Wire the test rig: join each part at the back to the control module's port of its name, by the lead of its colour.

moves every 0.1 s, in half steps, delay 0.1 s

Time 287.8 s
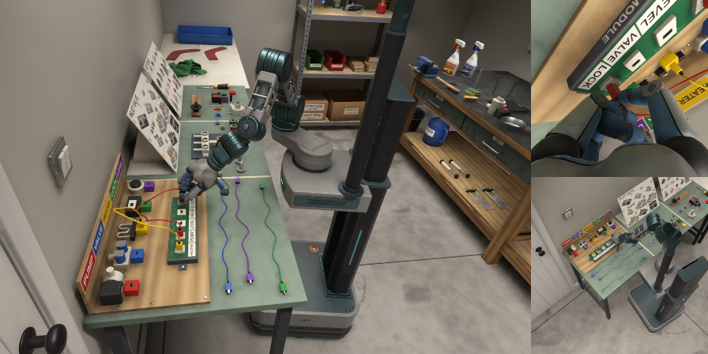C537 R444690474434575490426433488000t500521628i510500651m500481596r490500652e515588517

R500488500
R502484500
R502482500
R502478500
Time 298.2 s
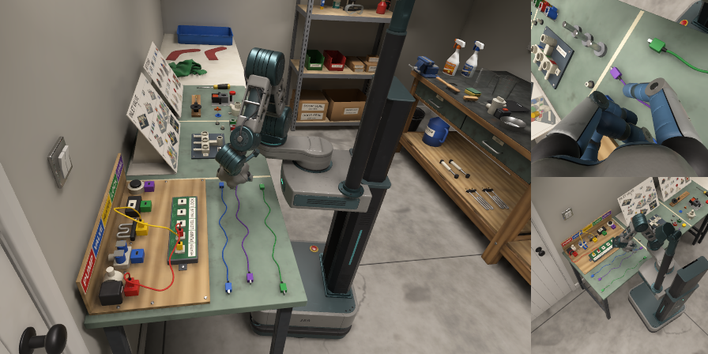C537 R488692502504576565494565424000t500521628i520500658m500481596r480500658e506583493

hold
hold
hold
R500500500
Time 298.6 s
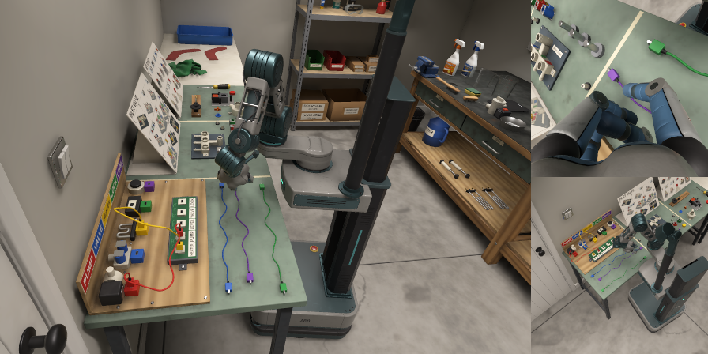C537 R488693502504577564495564423000t500521628i520500658m500481596r480500658e506583493

R500502502
R500506508
R500510516502500500500
R501520529
R501528537
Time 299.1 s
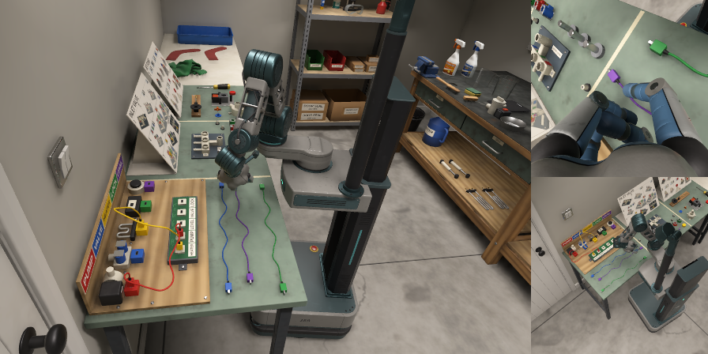C537 R488695505504576564495565424000t500521628i520500658m500481596r480500658e505584493

R502532540
R504532534
R502528523
R501520513
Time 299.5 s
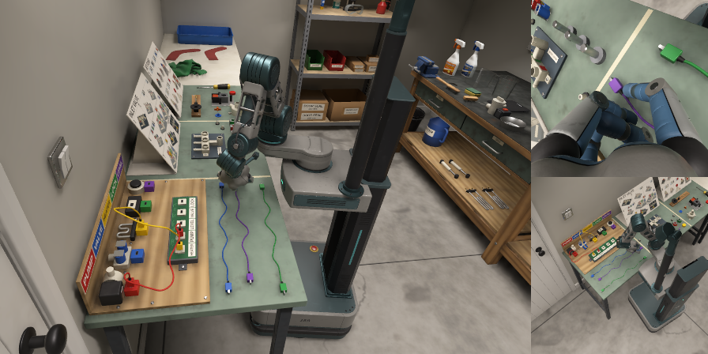C537 R488701512504576565495565424000t500521628i520500658m500481596r480500658e503586492

R499514506
R499508504
hold
hold
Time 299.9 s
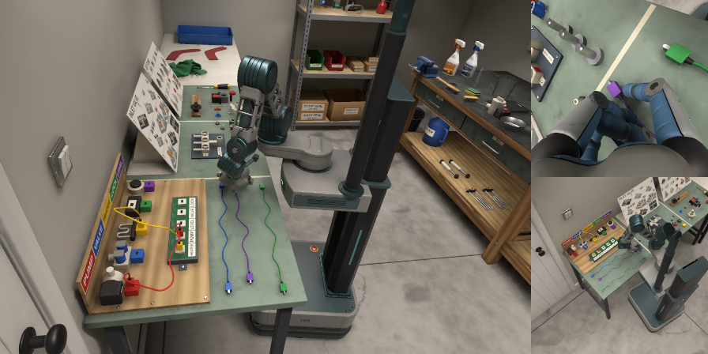C537 R488704514504576565495565424000t500521628i520500658m500481596r480500658e502588491

hold
Ri488500498r511500499
hold
Ri488500497r512500498
Ri492500497r508500497
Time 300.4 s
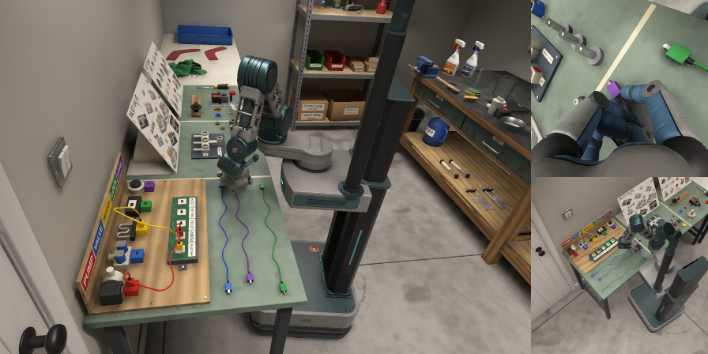C537 R488704514504576564495565424000t500521628i511500657m500481596r488500657e502587491

Ri495500498r505500498
Ri493500498r507500497
Ri490500496r510500495
Ri487500494r514500493
Ri485500492r517500490
Ri482500489r519500488
Ri481500488
hold
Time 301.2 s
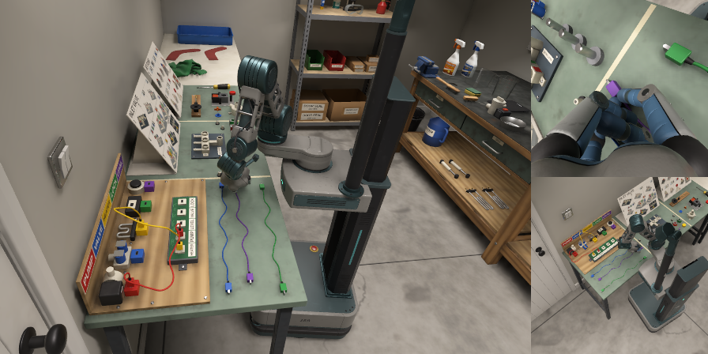C537 R488704514504576564495565424000t500521628i508500657m500481596r491500657e502587491

hold
R500492500
R500482500
R502472500
R501468502
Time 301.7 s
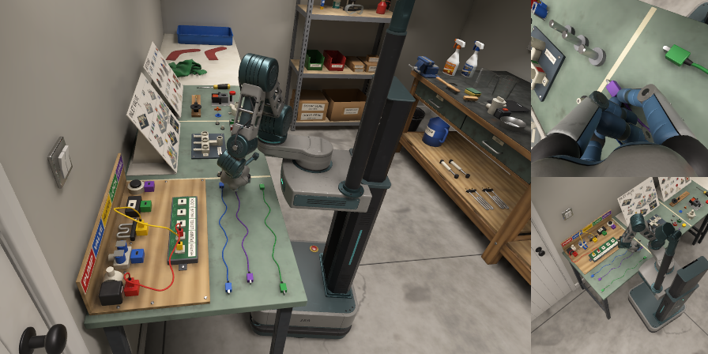C537 R488701514504576564495564424000t500521628i508500657m500481596r491500657e502586492

R500478500
Re505498512
hold
R500500502
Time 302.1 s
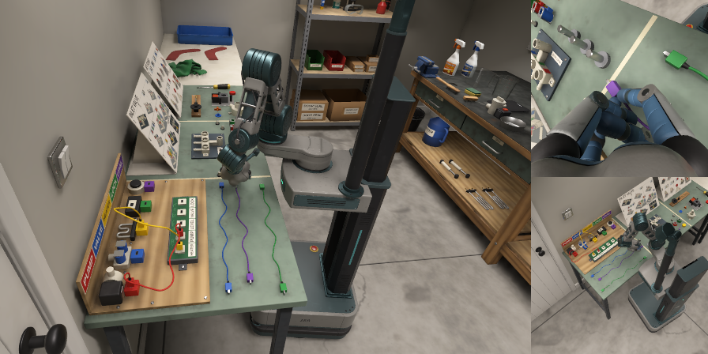C537 R488698513504576564495564424000t500521628i508500657m500481596r491500657e504584496

hold
hold
R499490498498500501500
R497478495495498505500
R491458485483498512500e533470572
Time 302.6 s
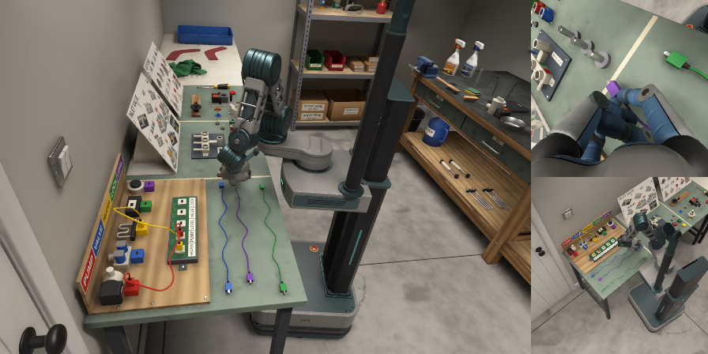C537 R488697513504577564494564423000t500521628i508500657m500481596r491500657e505583497

R482436473470496521500e550464614
R473418460457492532500e563458642
R466414448447488538500e564466648
R456428431441480539500e553482633
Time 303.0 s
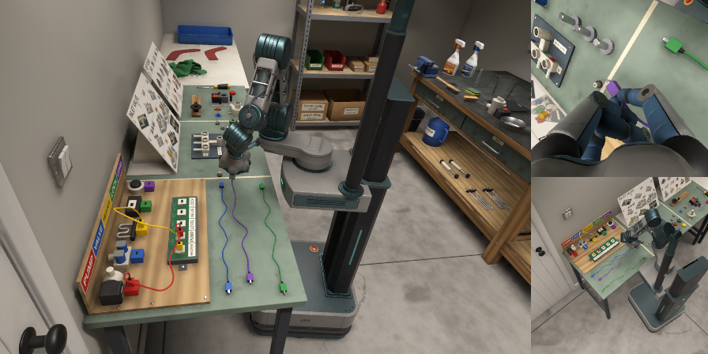C537 R483683506486589542489541410000t500521628i508500657m500481596r491500657e518574526

R447446423440474534500
R440470411437468527500
R432490402436462517500
R428500399436460500500
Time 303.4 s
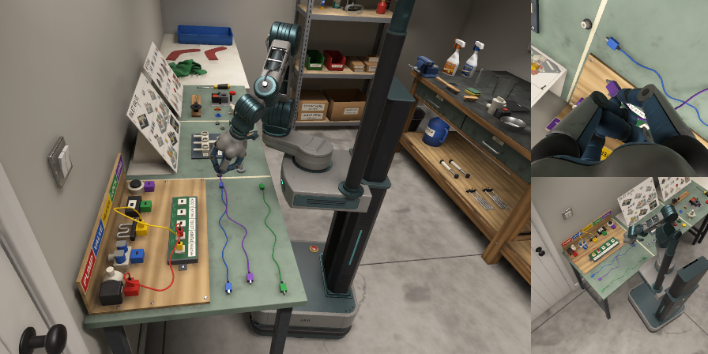C537 R473674490464593502500502400000t500521628i508500657m500481596r491500657e523573541

R427500399438460484500
R423502398439464470500e409528467
R423508404440470460500
R431524421445478455500
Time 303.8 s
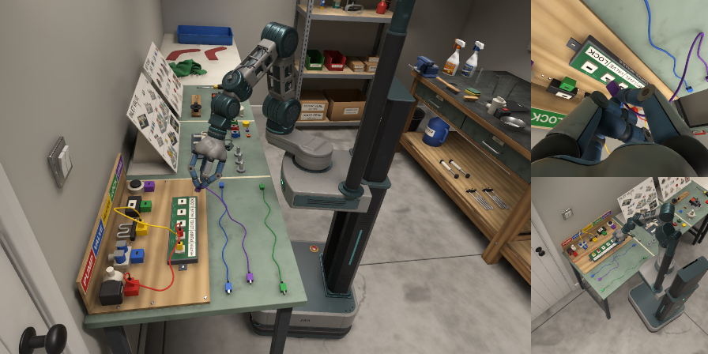C537 R459674467478586455523459412000t500521628i508500657m500481596r491500657e515576538

R444538434452486455500
R464544456462492462500
R479542476474496473500
R490530489485500486500
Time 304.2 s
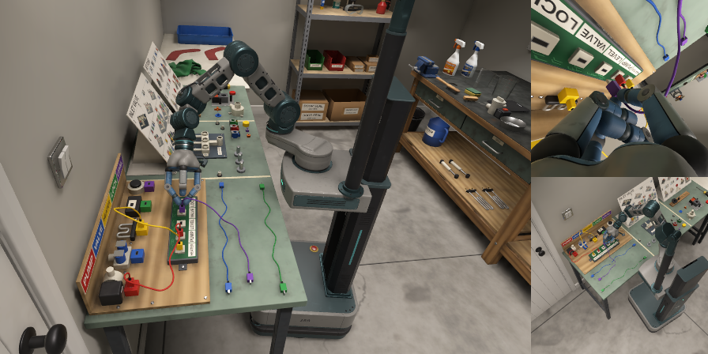C537 R448679452508569428515428432000t500521628i508500657m500481596r491500657e485591531

R497520495493500494500
hold
hold
hold
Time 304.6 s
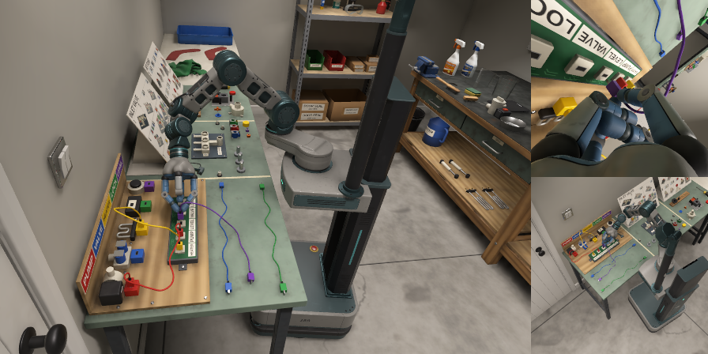C537 R447684451513563424510423437000t500521628i508500657m500481596r491500657e478598530

hold
hold
hold
hold
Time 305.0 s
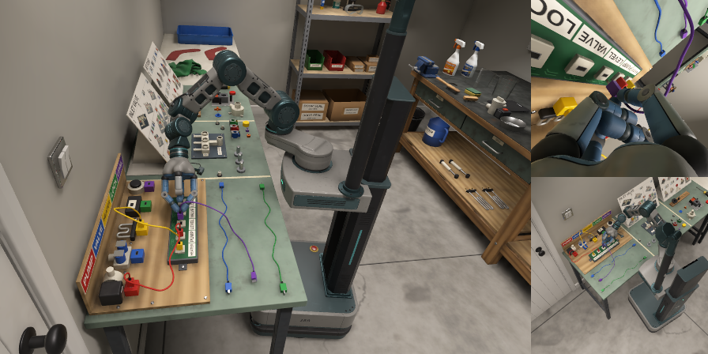C537 R447684451513563424510423437000t500521628i508500657m500481596r491500657e478598530

hold
hold
hold
R500504500
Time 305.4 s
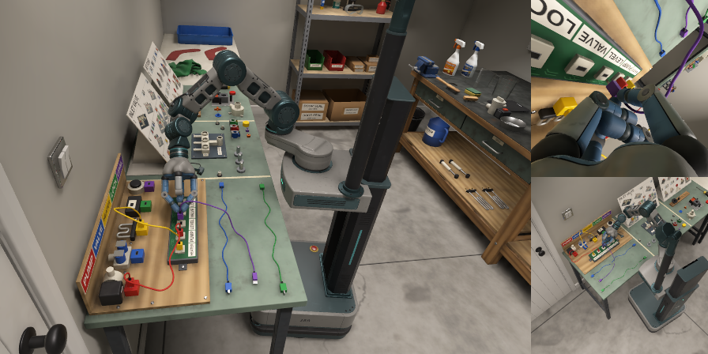C537 R447684451513563424510423437000t500521628i508500657m500481596r491500657e478598530

R500508500498500500500
R500512500
R500516500498500500500
R500516498
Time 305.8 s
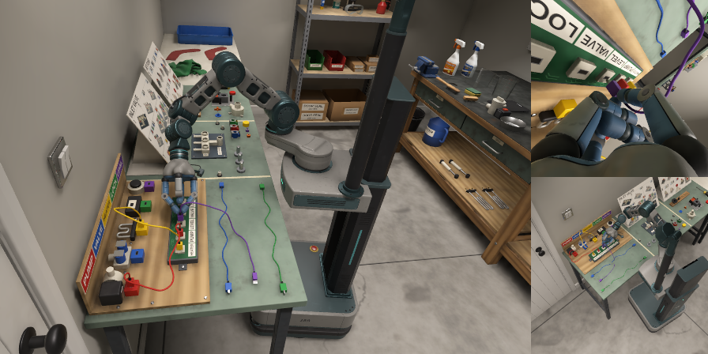C537 R447686451513563423510422438000t500521628i508500657m500481596r491500657e477599530

R500516498
R500518498
R501522496
R501528496i495500496r507500496
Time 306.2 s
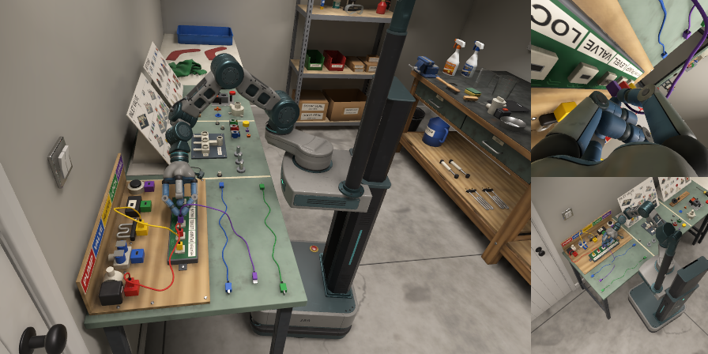C537 R447688451513562422511421439000t500521628i508500657m500481596r491500657e476600530

R501530494i493500494r510500493
R501530494i491500493r513500491
R501524494i487500491r516500489
Ri483500491r518500489
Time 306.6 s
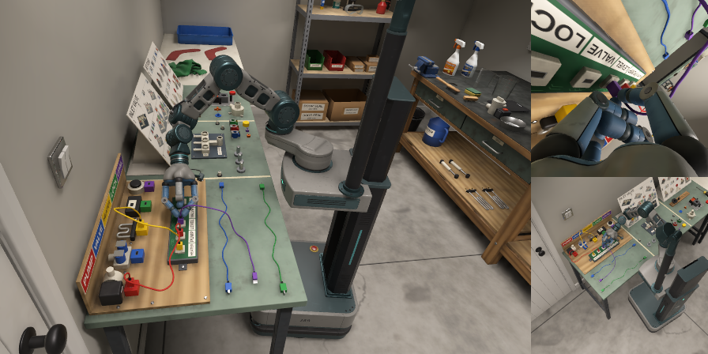C537 R447689450512561422511421440000t500521628i510500655m500481596r491500655e475602530

Ri485500493r517500490
R502514499
R501506502
hold
hold
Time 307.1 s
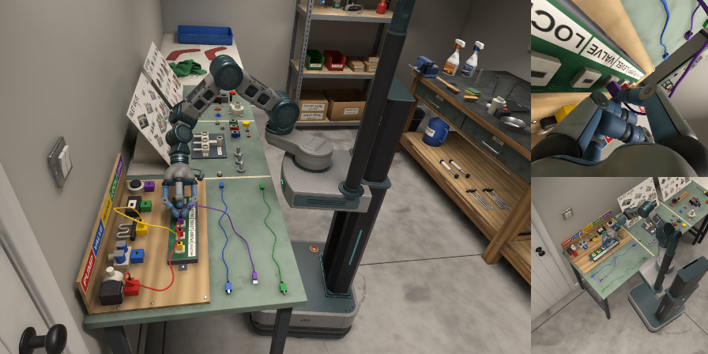C537 R447689450513562422510421439000t500521628i509500656m500481596r491500656e475601530

Ri509500500r491500500
R500506500
Rr491500500
Ri509500499r491500499
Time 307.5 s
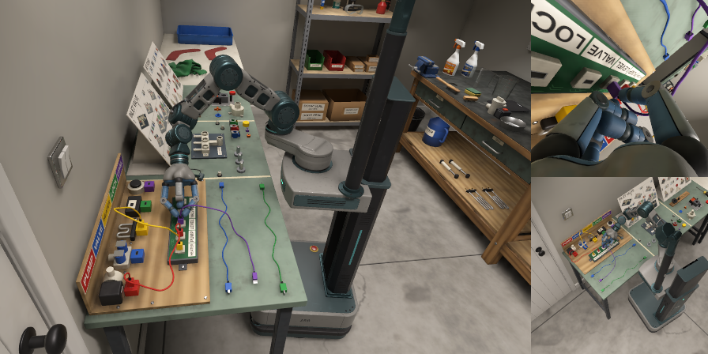C537 R447690451513562423510422439000t500521628i514500655m500481596r486500655e475601529

Ri509500499r492500500
R502500500i505500500r497500500
Ri501500502r500500502
hold
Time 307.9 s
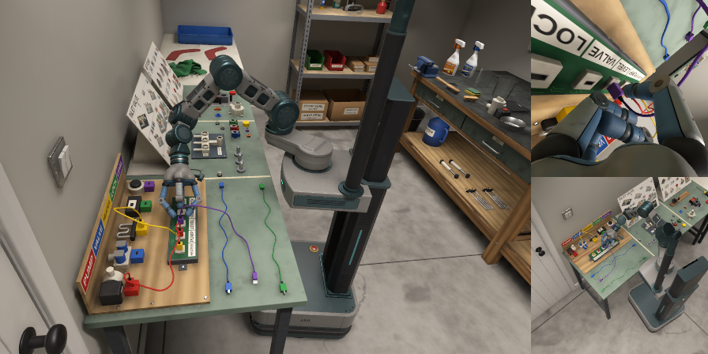C537 R447690451513562423510422439000t500521628i522500655m500481596r478500655e475601529

Ri498500502r501500502
Rr501500501
hold
hold
R499496506
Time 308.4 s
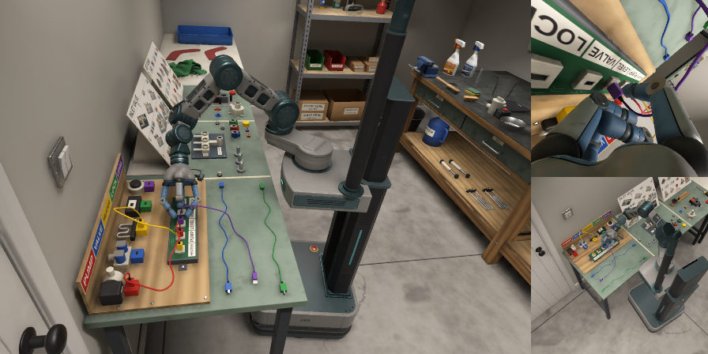C537 R447690451513562423510422438000t500521628i520500657m500481596r480500657e475601530

R497490512
R496476526
R495460536500502498500
R494440542502508490500
